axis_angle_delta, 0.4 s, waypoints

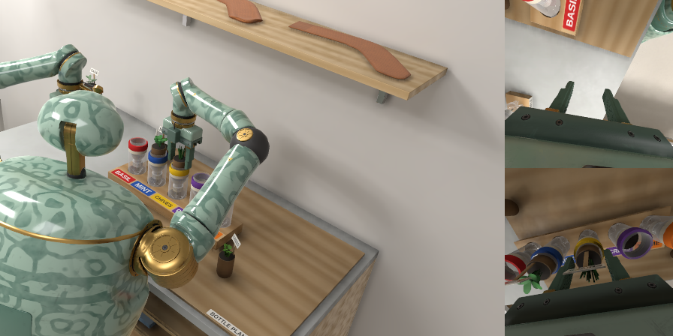R 530 -25 165, 0 0 -100, -23 -97 0, 55. L 472 306 181, 0 0 -100, -98 19 0, 54. Base. Camera -562 -595 929, 81 26 -52, 39 -91 15

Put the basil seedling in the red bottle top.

right position: 0.0 0.0 2.2
left position: 0.8 0.0 -0.1; rotation: 0.00 0.01 1.00 10.6
base: 0.0 0.0 0.0
